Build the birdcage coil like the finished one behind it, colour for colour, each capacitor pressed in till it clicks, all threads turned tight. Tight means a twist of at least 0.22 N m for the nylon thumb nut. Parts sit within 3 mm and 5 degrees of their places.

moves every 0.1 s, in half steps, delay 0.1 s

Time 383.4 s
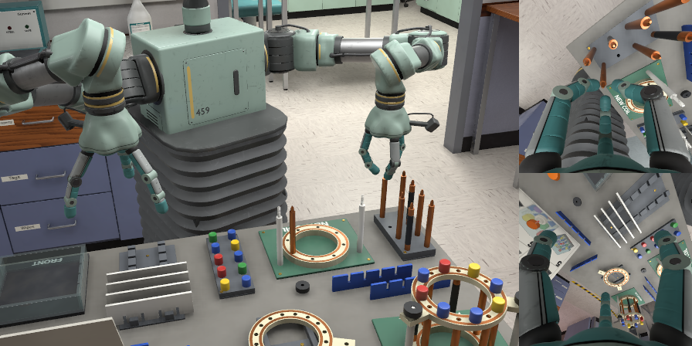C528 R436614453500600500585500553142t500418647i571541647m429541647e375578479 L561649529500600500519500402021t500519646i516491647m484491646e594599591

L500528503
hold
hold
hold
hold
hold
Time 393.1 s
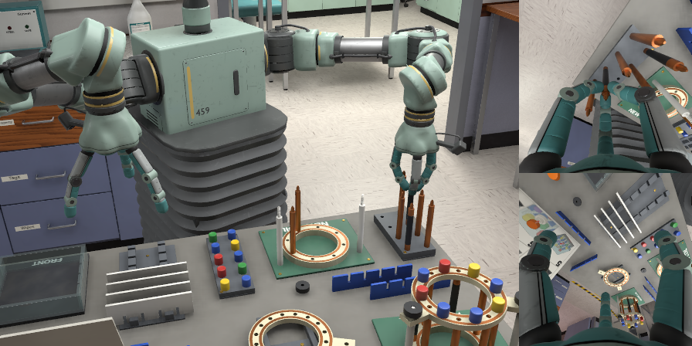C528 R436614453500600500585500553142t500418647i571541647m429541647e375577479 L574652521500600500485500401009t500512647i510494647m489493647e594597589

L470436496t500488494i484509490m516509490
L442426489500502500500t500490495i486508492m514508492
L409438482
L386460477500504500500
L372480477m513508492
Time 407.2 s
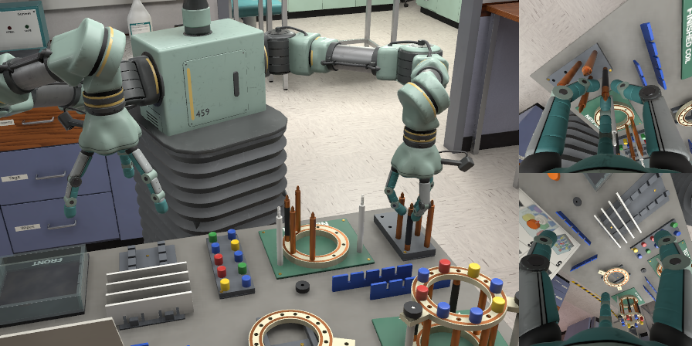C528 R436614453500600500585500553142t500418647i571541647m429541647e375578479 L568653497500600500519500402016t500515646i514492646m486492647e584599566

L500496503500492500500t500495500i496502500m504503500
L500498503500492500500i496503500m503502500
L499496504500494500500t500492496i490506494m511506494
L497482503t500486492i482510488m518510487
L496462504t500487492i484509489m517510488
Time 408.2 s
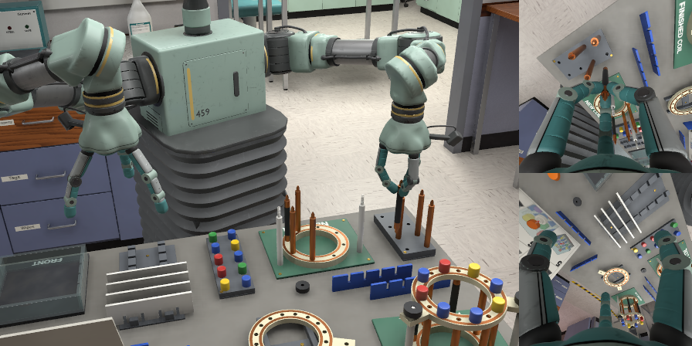C528 R436614453500600500585500553142t500418647i571541647m429541647e375578479 L558640502500600500523500403006t500511646i510494646m490495646e584591567

L391490556500504500500t500487493i484510489m517510489
L390498558500504500500i483510489
L391502556501504501500
L394512556501504501500
L404524552
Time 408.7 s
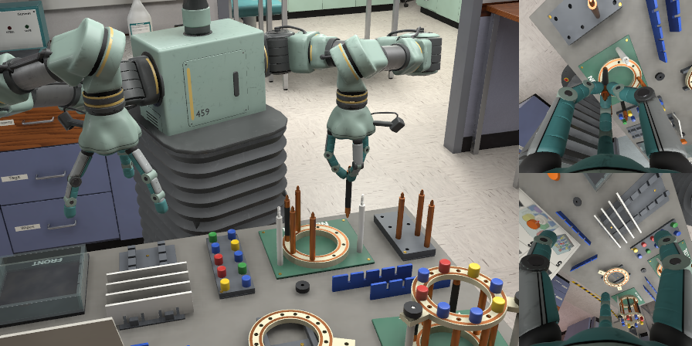C528 R436614453500600500585500553142t500418647i571541647m429541647e375578479 L534639515501600500520500402006t500511646i510494646m490495646e582593564

L427536538
L455538524500502503500
L479528513
hold
L499500504500500500500
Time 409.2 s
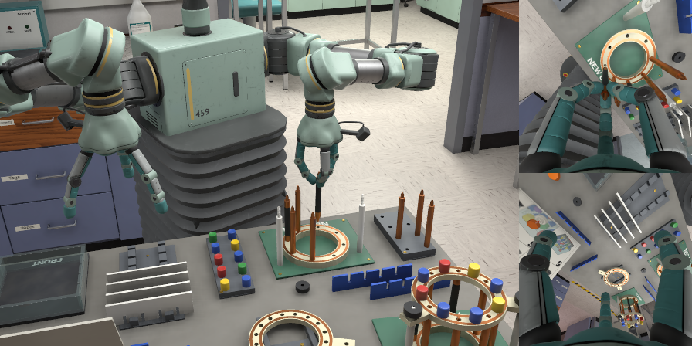C528 R436614453500600500585500553142t500418647i571541647m429541647e375578479 L523647520500600500519500402006t500511646i510494646m490495646e580600561

hold
hold
L501498501
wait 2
L503498500
hold
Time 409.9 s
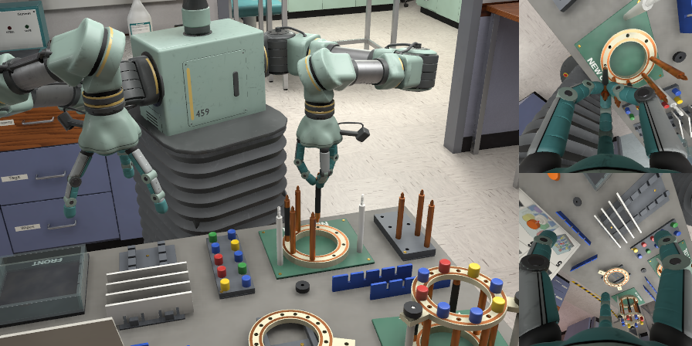C528 R436614453500600500585500553142t500418647i571541647m429541647e375578479 L523646520500600500519500402006t500511646i510494646m490495646e580600560

hold
hold
L502502504
L502508504
L502512504
L500514503
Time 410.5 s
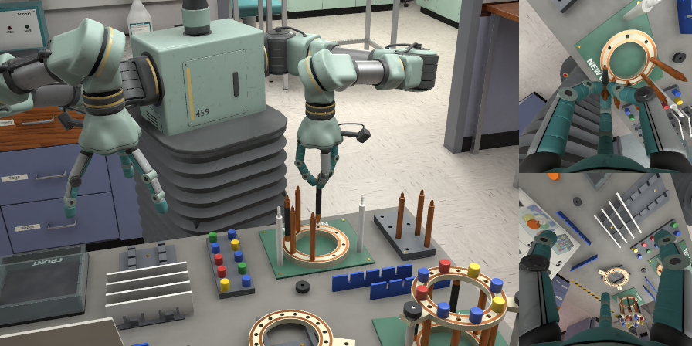C528 R436614453500600500585500553142t500418647i571541647m429541647e375578479 L524648520500600500519500402006t500511646i510494646m490495646e580600561

L500516503
L500520503
L500520503
L500518503
L500510503
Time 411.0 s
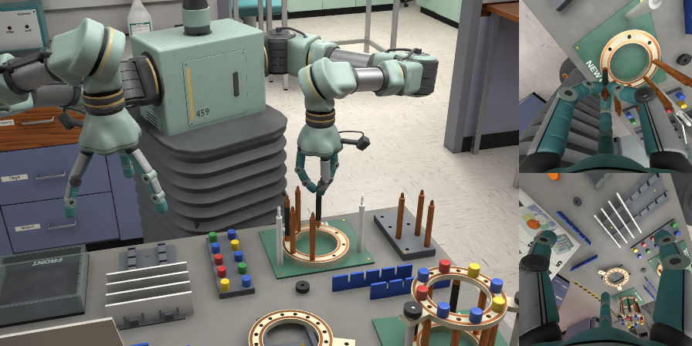C528 R436614453500600500585500553142t500418647i571541647m429541647e375578479 L524652520500600500519500402006t500511646i510494646m490495646e580604561

hold
hold
L502502504500498500500t500493497i491506495m509505495
L502502504500496500500t500499500i499500500m501500500
L502502504500494500500t500501500i501499500m499499500e500512500
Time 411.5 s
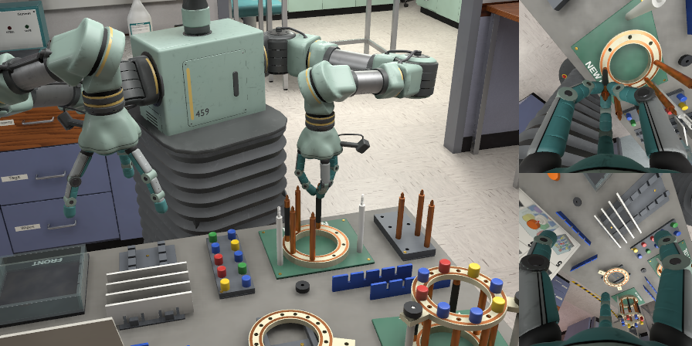C528 R436614453500600500585500553142t500418647i571541647m429541647e375578479 L524653520500600500520500402007t500511646i510494646m490494646e580604561

L500498503500494500500t500503500i502499500m498499500e497508497
L500478503t500504499i503499499m497499499e498492496
L504450501t500504500i503498500m497498500e497468497
L518440498m497498500
L538442495t500503501i502499501m497498501
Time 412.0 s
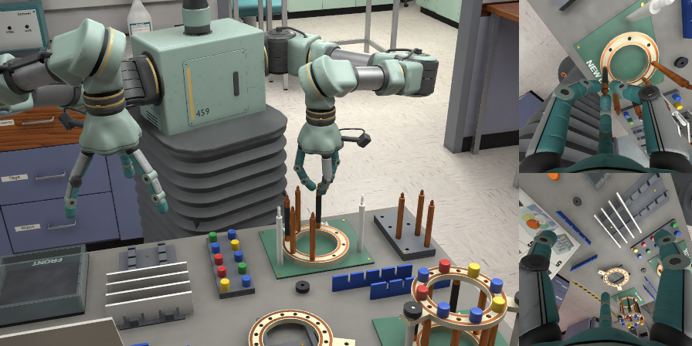C528 R436614453500600500585500553142t500418647i571541647m429541647e375578479 L525647520500600500522500402017t500516646i514491646m486492646e580601561

L570462484i502499501
L599482478500498500500
L615498472t500501500
L622502470
L621504472i501500500
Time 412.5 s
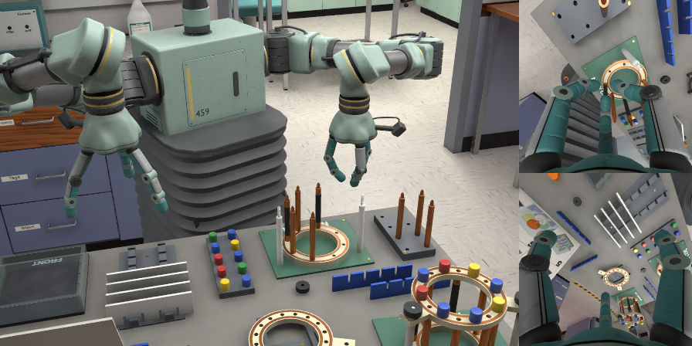C528 R436614453500600500585500553142t500418647i571541647m429541647e375578479 L545643514500600500523500403021t500519646i516491647m484491646e586595570

L618508472
L600522476
L576538481
L544548492
L518544498
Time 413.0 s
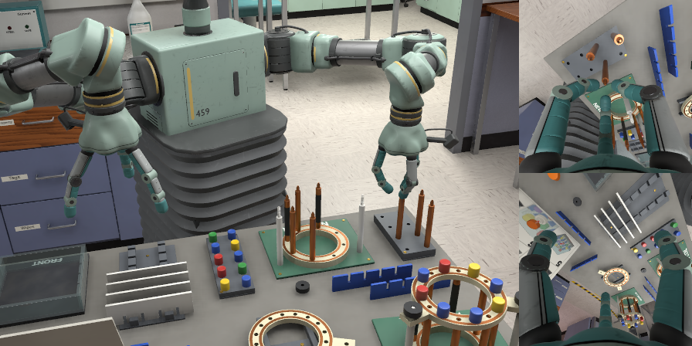C528 R436614453500600500585500553142t500418647i571541647m429541647e375578479 L566649508500600500523500403021t500519646i516491647m484491646e588597575

L503528503
hold
hold
hold
hold
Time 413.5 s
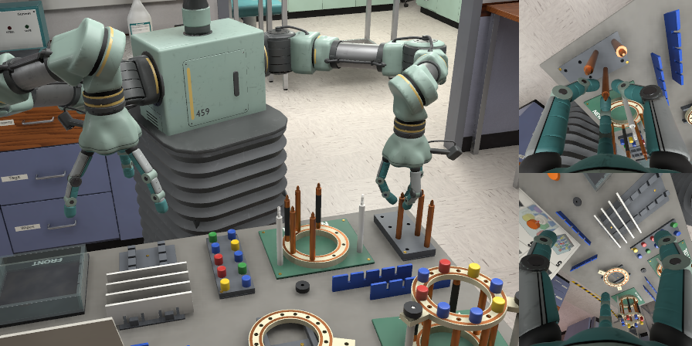C528 R436614453500600500585500553142t500418647i571541647m429541647e375578479 L566653508500600500523500403021t500519646i516491647m484491646e588599575

hold
hold
L497496503
hold
hold
hold
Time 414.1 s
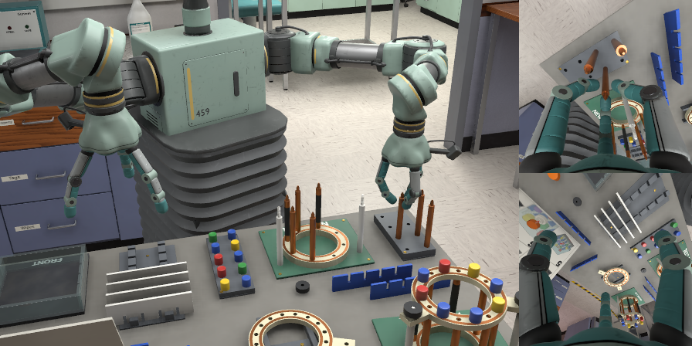C528 R436614453500600500585500553142t500418647i571541647m429541647e375578479 L566653508500600500523500403021t500519646i516491647m484491646e588599575

hold
L500498503500496500500t500495500i496502500m504502500
L500498503500494500500
L500498503500494500500t500495500i496502500m504502500
L500498503500494500500t500495500i495503500m504503500
L500498503500494500500t500498499i496502498m504502498
L500496503500494500500t500490495i486508492m514508492
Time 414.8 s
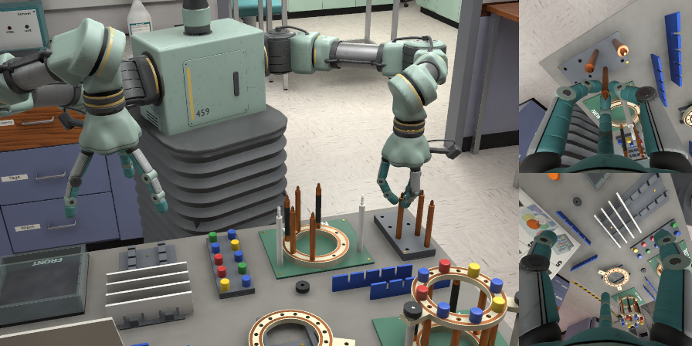C528 R436614453500600500585500553142t500418647i571541647m429541647e375578479 L566653508500600500527500404010t500512647i512493647m488493647e588599575

L497480503t500483490i479512485m522512485
L493458504499496501500
L472434506499494501500i481511487m519511487
L445424511500492500500t500486492i482510488
L410438516500490500500m518511487e484478471
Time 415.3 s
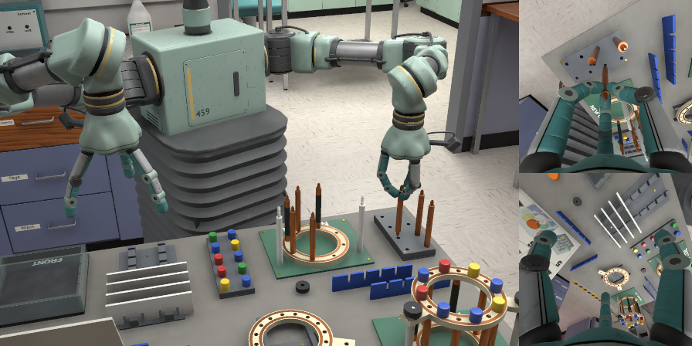C528 R436614453500600500585500553142t500418647i571541647m429541647e375578479 L563645508500600500531500405006t500511645i510495645m490494646e588594574

L387462520500488500500
L376494523500486500500m518511488
L380514521500486500500
L408532518500488500500
L441538513
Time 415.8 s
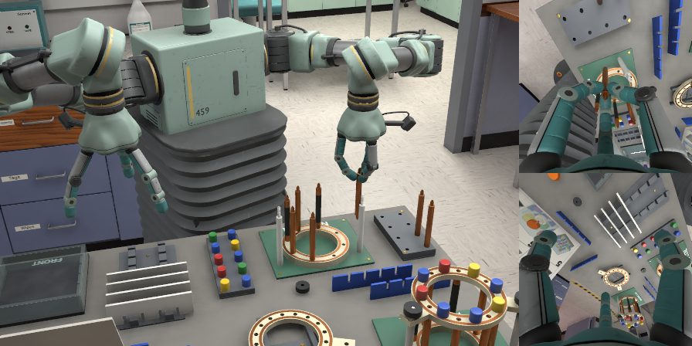C528 R436614453500600500585500553142t500418647i571541647m429541647e375577479 L539641513501600499540499408006t500511645i510495645m490494646e582596565

L472530509501496501500
L489514506
hold
hold
hold
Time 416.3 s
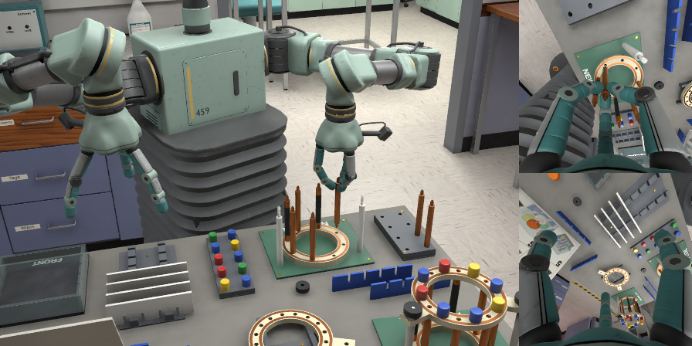C528 R436614453500600500585500553142t500418647i571541647m429541647e375577479 L533646514500600500542500409006t500511645i510495645m490494646e581600563

L500502503
L501508501
L501514501
L501516501
L500518503
L500518503
